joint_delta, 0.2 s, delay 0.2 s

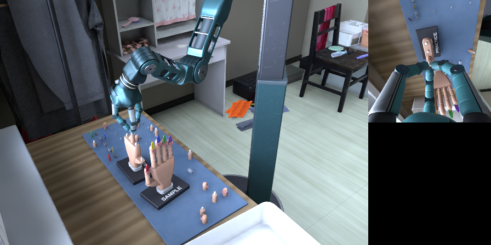R joints -66 32 91 -34 -98 -133, 337 417 202, 0 0 -100, -99 -10 0, 9, tips 0 -11 152, 11 6 151, -12 7 152. Torso joints 753. Base. Camera -41 1267 783, 19 -82 -53, -98 -20 -4

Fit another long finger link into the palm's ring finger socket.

R572458633489421454510t500493500i504502501m496503500 B500500500
